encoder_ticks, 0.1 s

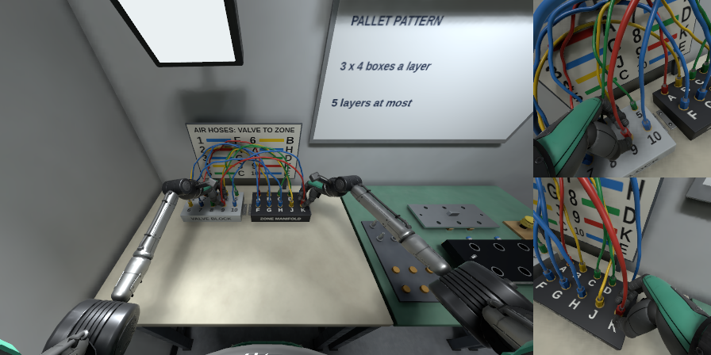R joints 35 30 -37 74 54 -51 21, 576 -149 68, -10 41 -91, 99 8 -7, 18, tips 15 30 124, 24 63 125, 6 63 125, -10 41 60, -22 40 54. L joints 22 14 -7 80 33 -60 3, 577 181 75, 2 -33 -95, -100 8 -5, 21, tips 15 -29 124, 24 -64 126, 7 -66 125, -10 -39 66, -22 -39 59. Torso joints 398. Base. Head 0 40. Camera 88 0 616, 76 0 -65, 0 -100 0
2442,2385,1632,2888,2657,1464,2289,18,15,30,124,24,63,125,6,63,125,-10,41,60,-22,40,54,2298,2203,1965,2963,2420,1366,2084,21,15,-29,124,24,-64,126,7,-66,125,-10,-39,66,-22,-39,59,398,0,0,2048,2048,2504

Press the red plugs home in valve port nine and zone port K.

2448,2386,1617,2905,2611,1452,2318,19,15,30,124,24,64,125,6,64,125,-10,40,64,-21,39,58,2309,2202,1955,2948,2404,1351,2093,20,15,-30,124,24,-64,126,7,-67,125,-11,-41,69,-22,-39,59,398,0,0,2048,2049,2504
